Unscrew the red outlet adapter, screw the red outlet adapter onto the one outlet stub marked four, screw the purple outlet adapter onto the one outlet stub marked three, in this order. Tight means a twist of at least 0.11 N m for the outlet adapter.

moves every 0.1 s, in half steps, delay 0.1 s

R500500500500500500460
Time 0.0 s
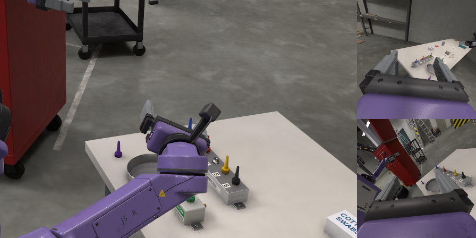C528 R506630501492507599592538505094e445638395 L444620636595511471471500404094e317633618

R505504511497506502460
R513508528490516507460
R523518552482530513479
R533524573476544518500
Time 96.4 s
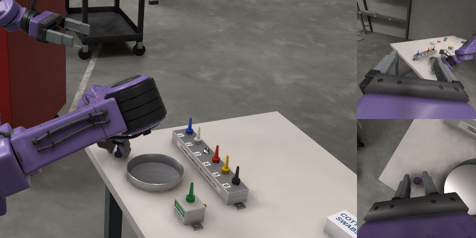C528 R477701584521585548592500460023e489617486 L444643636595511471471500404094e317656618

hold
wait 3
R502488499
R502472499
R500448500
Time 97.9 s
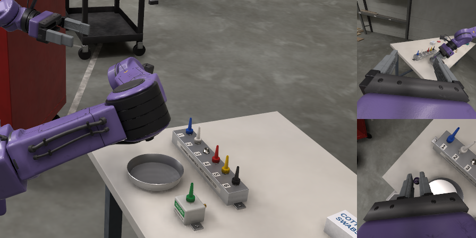C528 R493683583506585552599500488019e493618472 L444643636595510471471500404094e317656618

R625500492502438499500
R623500493502438499500
R620502492502438499500
R607506492500444500500
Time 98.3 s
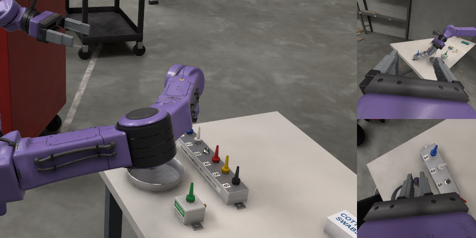C528 R514683582487585551597501523019e495629476 L444643636595511471471500404094e317656618

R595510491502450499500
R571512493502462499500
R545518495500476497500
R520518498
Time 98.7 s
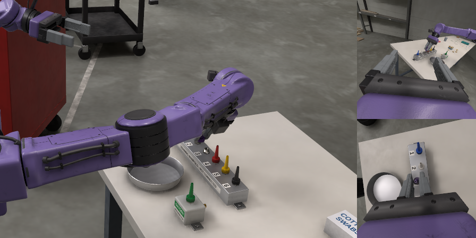C528 R529684581473585546587501549019e491635491 L445643636595511471471500404094e317656618

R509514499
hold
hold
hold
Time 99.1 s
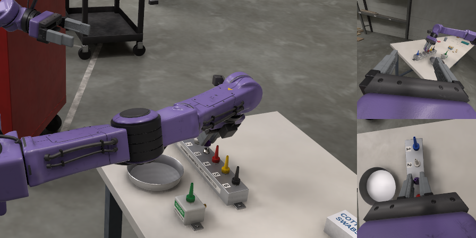C528 R531687581473585545586500551019e491636493 L444643636595511471471500404094e317656618

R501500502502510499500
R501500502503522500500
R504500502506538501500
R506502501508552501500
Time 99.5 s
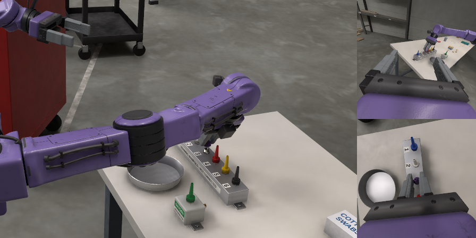C528 R531687581478585548591500542019e493636488 L444643636595510471471500404094e317656618

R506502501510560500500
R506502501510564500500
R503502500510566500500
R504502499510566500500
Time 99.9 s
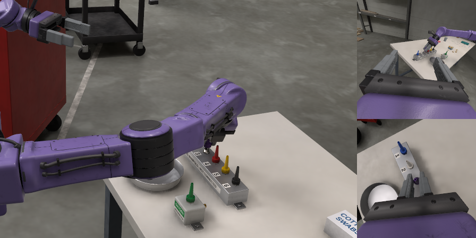C528 R532687581497582557600499507019e496633475 L444643636595510471471500404094e317656618

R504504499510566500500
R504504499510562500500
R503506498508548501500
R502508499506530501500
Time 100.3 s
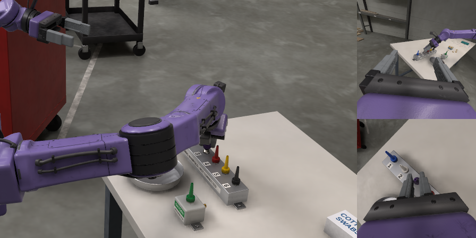C528 R533688581518579559596499472019e496628471 L444643636595510471471500404094e317656618

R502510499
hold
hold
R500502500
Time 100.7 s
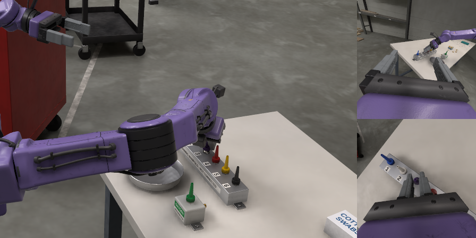C528 R533689581522578559594500466019e496627471 L444643636595511471471500404094e317656618

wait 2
R502502499500510500500
R502502499500522500500e493474515
R504502499500536500500
R504502499500548500500
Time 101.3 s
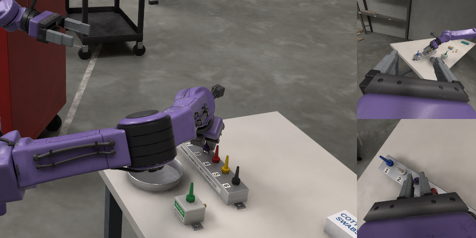C528 R533689581528578556590499456019e495624473 L444643636595510471471500404094e317656618

R505502496500560500500
R505502496500570500500
R505502496501574502500
R505502496501578502500
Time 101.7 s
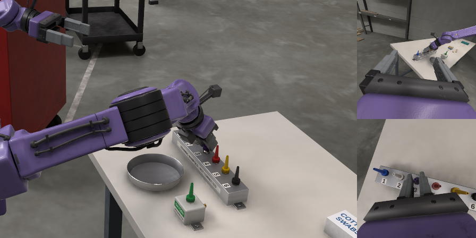C528 R534689581547578542567499426019e491617481 L444643636595510471471500404094e317656618

R504502495501578502500
R504502495500578500500
R504502495500578500500
R503502493502578499500
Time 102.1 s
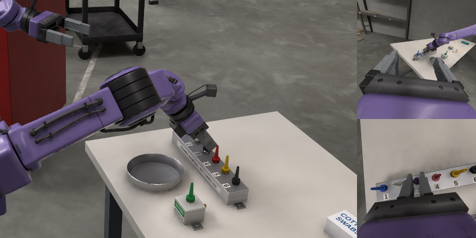C528 R535689580560578516528499404019e485616494 L444643636595510471471500404094e317656618

R503502493502578499500
R501502494502576499500
R501502494502568499500
R499502496503554500500
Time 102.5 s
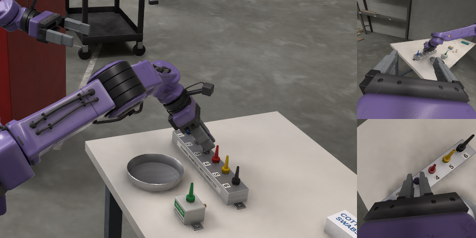C528 R535690579562578488483499401019e477621508 L444643636595511471471500404094e317656618

R500502497503534500500
hold
hold
hold
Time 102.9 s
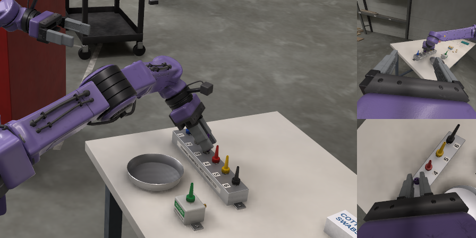C528 R535690578560578480469499405019e474625513 L444643636595510471471500404094e317656618

hold
R501502502501480502510
R502502503501458504509
R504502505500430507500
R499500506501408509500
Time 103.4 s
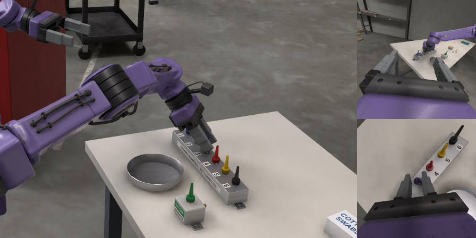C528 R535690579561579488482499402028e479621507 L444643636595510471471500404094e317656618

R496500508500392510500
R494498509500386510500
R494498509497384510500
R494498509499384508500
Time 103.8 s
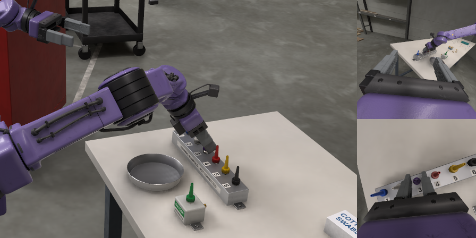C528 R534690580552582523542499409028e489618488 L444643636595510471471500404094e317656618

R493500507497384507500
R494500505498384504500
R494500502497386502500
R496500501498388501500
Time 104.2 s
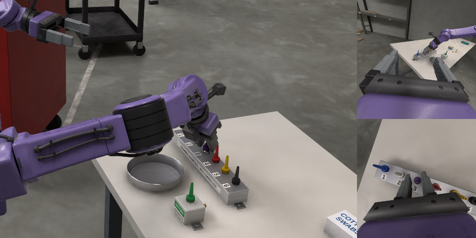C528 R533690581524585547590499456028e495626476 L444643636595511471471500404094e317656618

R494500502500388503500
R493500500500388503500
R490500500501400502500
R490498500501416502500
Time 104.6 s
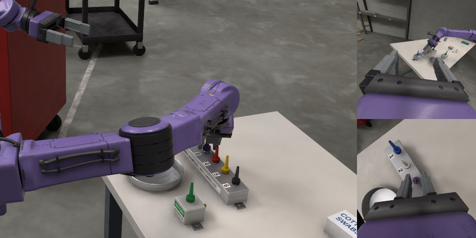C528 R532690581490586551598500519028e495635483 L445643635595511471471500404094e317656618

R493498500503444500500
R496498501500468500472
R500500500500498500500
R502500499500524500500
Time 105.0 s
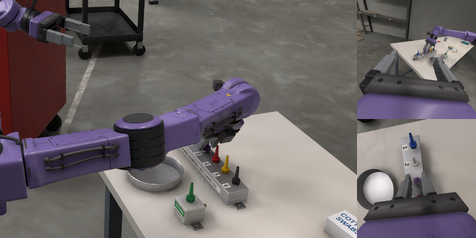C528 R531690581474585546588500548019e491638491 L444643636595511471471500404094e317656618

R504500499500554500500
R507500500499576498500
R507502500500588500500
R509500499500594500500
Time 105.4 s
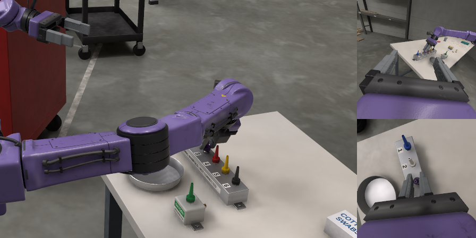C528 R532690581490585551598500519019e495634480 L444643635595510471471500404094e317656618

R509500499500596500500
R508500497500596500500
R506500495502594499500e482434520
R506500495502594499500
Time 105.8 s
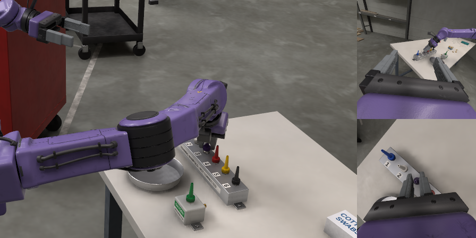C528 R533690581519585549593499464019e494625478 L444643636595510471471500404094e317656618

R505502494500594500500
R505502494500596500500
R504502492500596500500
R503502493500596500500
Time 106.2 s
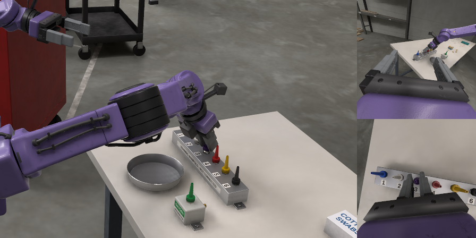C528 R534690580543585531560499420019e489617488 L444643636595510471471500404094e317656618

R501502492502596499500
R501502492502596499500
R501502492502596499500
R499502491500594500500
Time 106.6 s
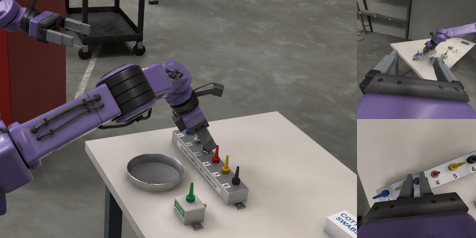C528 R535690579553585504508499400019e481619502 L444643636595511471471500404094e317656618

R498502494502584499500
R498502494502568499500
R498502497502542499500
hold
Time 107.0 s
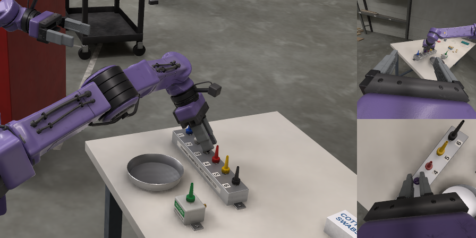C528 R535690578549584479462499408019e473629515 L444643636595511471471500404094e317656618

hold
R499502498503502500500
hold
hold
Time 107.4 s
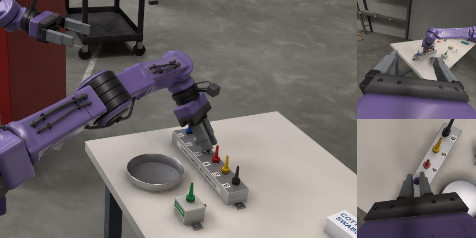C528 R534690578548584477457500410019e472629516 L444643636595511471471500404094e317656618

hold
R500502500500484500510
R501502502498462501508
R504502505498434501500
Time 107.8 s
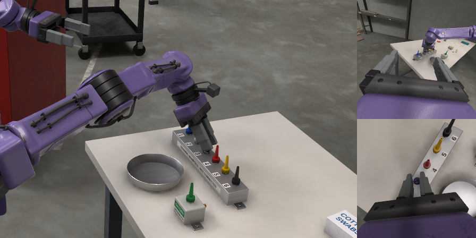C528 R535690578550584480464499407027e474627513 L444643636595510471471500404094e317656618

R502498506501414502500
R499498508501400502500
R494498509501396502500
R494498509501394502500
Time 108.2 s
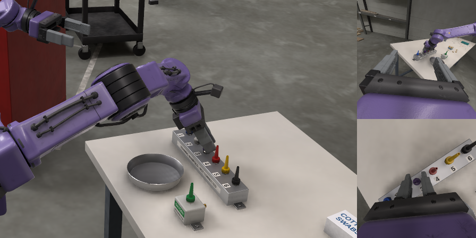C528 R535690579553585508517499401027e484618498 L444643636595510471471500404094e317656618

R494498509501394502500e546498406
R496498508501394502500
R496500505501394502500
R496500505501392502500
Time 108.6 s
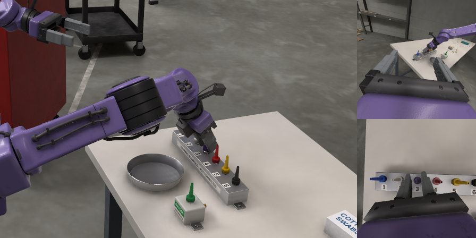C528 R534690581537585537571499430027e491619483 L444643636595510471471500404094e317656618

R495500504501392502500
R495500504501392502500
R496500501501394502500
R493502500501394502500
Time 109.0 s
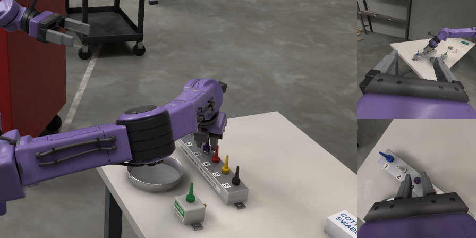C528 R533690581508586551599500485027e495629477 L444643636595511471471500404094e317656618

R492502499501396502500
R492500499503408500500
R493498500503426500500
R494498499503450500500
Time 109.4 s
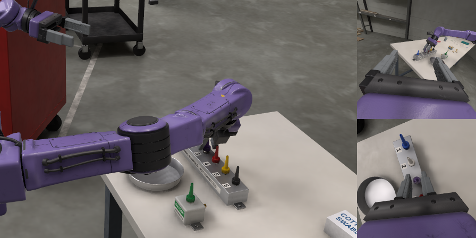C528 R532690581480585548592500538027e493636487 L445643636595511471471500404094e317656618

R496500501500474500473
R500500500500502500500
R503500500500528500500
R506502501500556500500
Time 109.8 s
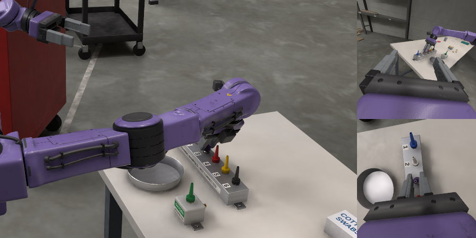C528 R531690581477585547590500543019e492637489 L444643636595510471471500404094e317656618

R506502501499576498500
R507502500499590498500
R507500500500594500500
R509500499501594502500
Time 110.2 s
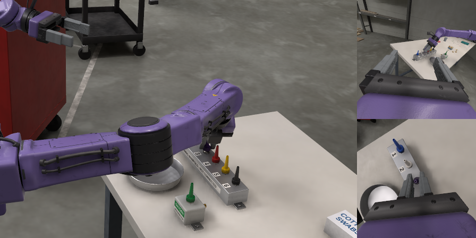C528 R532690581502585552600499497019e495631478 L444643635595510471471500404094e317656618

R508500497501594502500
R508500497502594499500
R506500495502596499500
R506500495500596500500e466444559
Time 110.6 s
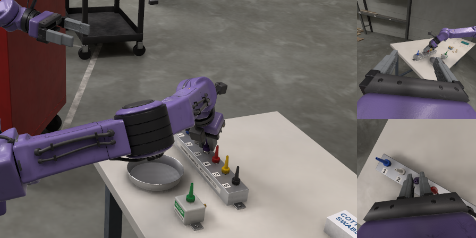C528 R533690581530585543583499444019e493622480 L444643636595510471471500404094e317656618

R505500494501596502500e461456570
R505500494500596500500
R504500492502596499500
R503500493502596499500
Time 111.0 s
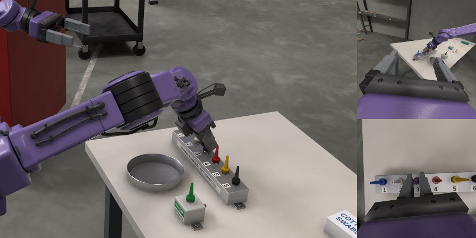C528 R534690580548585520541499409019e486616492 L444643636595510471471500404094e317656618

R501500492502596499500
R501500492502596499500
R501500492502594499500
R500500493502580499500
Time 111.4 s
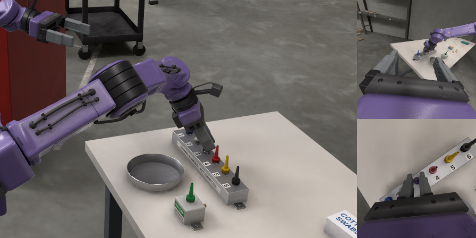C528 R535690579552585491485499401019e478621507 L444643636595511471471500404094e317656618

R499500496502564499500
R498500497502540499500
R499500498
hold
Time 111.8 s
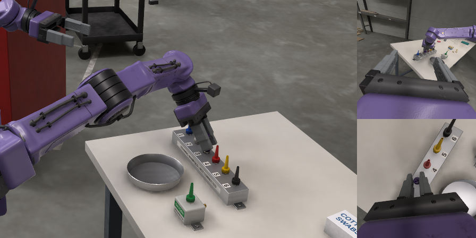C528 R534690578548585476457499410019e472629516 L445643636595511471471500404094e317656618

hold
hold
R501500502500482500510
R501500502500462500509
R502500503500434500500
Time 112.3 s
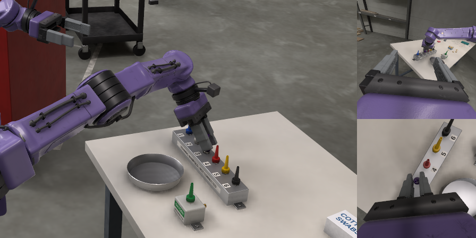C528 R534690578549585478461499408029e474627514 L444643636595510471471500404094e317656618

R502500506501414502500
R500500507501400502500
R497498510501396502500
R496498508501394502500
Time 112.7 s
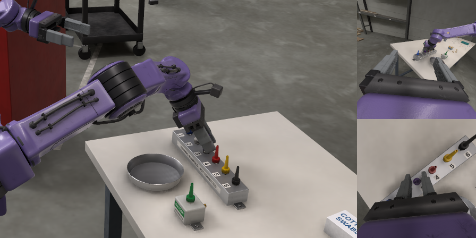C528 R535690579553585504510499400028e483617499 L444643636595510471471500404094e317656618

R494498509501394502500
R495500506501394502500
R495502506501394502500
R496500505501394502500
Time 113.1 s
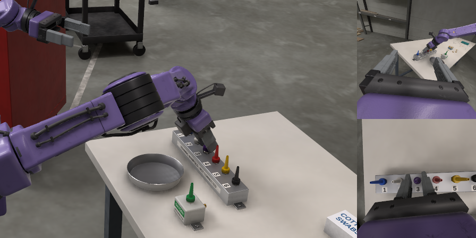C528 R534690581540585534566499425028e491619483 L444643636595510471471500404094e317656618

R495502504501392502500
R497500502501392502500
R496502501501392502500
R494500499501394502500
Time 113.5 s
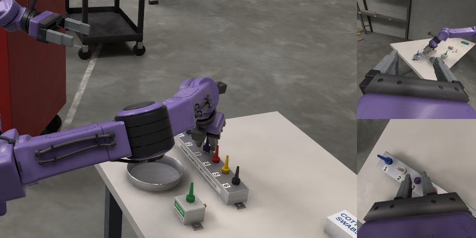C528 R533690581512586550597499477028e495629477 L444643636595511471471500404094e317656618

R492502499501396502500
R492500499503408500500
R493500500503426500500
R494500499503450500500
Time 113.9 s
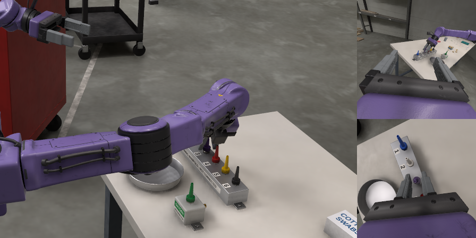C528 R532690581482585549594500534028e493636487 L445643636595511471471500404094e317656618

R497500500501474502472
R500500500500502500500
R503500500500528500500
R506500501499556498500
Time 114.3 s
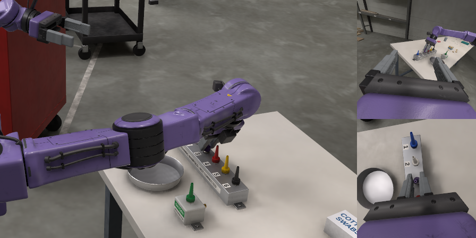C528 R531690581476585547589500546019e492637489 L444643636595511471471500404094e317656618

R506500501500578500500
R507500500500590500500e515454435
R507500500500594500500
R509500499500594500500
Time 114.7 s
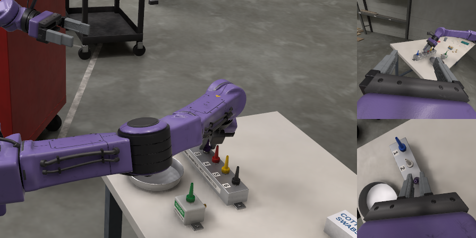C528 R532690581498585553600500504019e495631478 L444643635595510471471500404094e317656618

R508500497500594500500
R508500497500594500500
R506500495500596500500
R506500495500596500500
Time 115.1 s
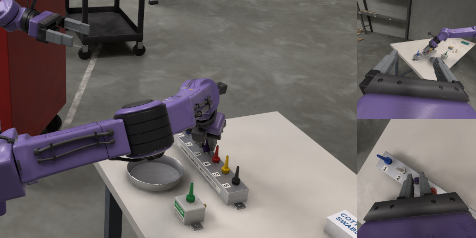C528 R533690581526585545587499451019e492620480 L444643636595510471471500404094e317656618

R505500494502596499500
R505500494502596499500
R504500492502596499500
R503500493502596499500
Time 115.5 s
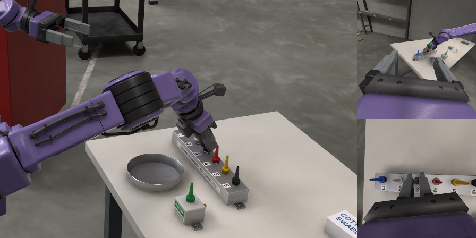C528 R534690580547585524547499412019e485615493 L444643636595510471471500404094e317656618

R503500493502596499500
R501500492502596499500
R501500492502592499500
R500500493502580499500
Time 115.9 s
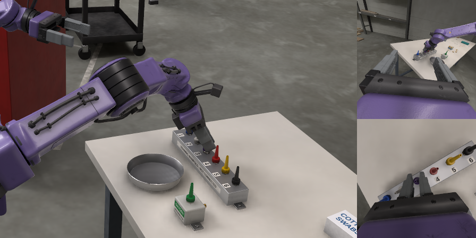C528 R535690579553585495492499400019e477620508 L444643636595511471471500404094e317656618

R499500496502564499500
R498500497502540499500
R499500498
R500500500502506499500
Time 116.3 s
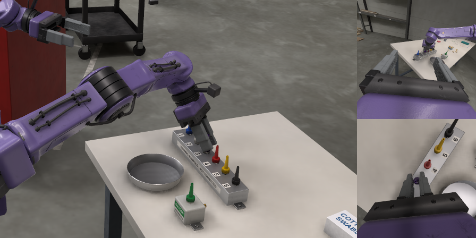C528 R534690578548585477458499409019e472629516 L445643636595511471471500404094e317656618

hold
hold
R500500500
R500500500502490499510
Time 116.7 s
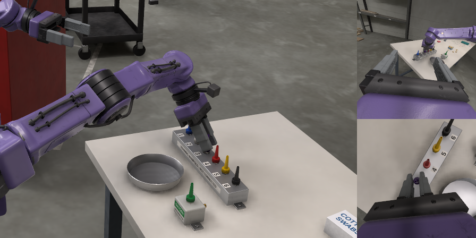C528 R534690578548585477457499410019e471629517 L444643636595511471471500404094e317656618

R501500502500474500509
R504500502500450500500
R504500505501426502500
R500500507501406502500
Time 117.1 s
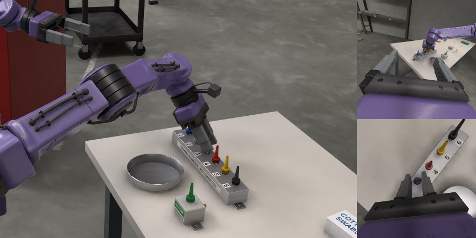C528 R535690578552584488480499402028e477622509 L444643636595510471471500404094e317656618

R496498508501398502500
R494498509501394502500
R496498508501394502500
R496500508501394502500e547506407
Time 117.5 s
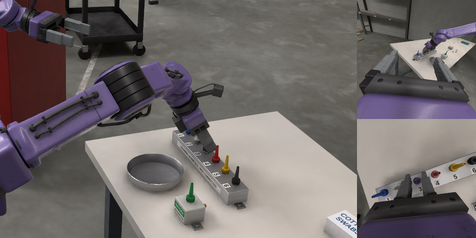C528 R534690580549585520540499408028e486615493 L444643636595510471471500404094e317656618

R496500505501394502500
R496500505500394500500
R495500504501394502500
R495502504501394502500
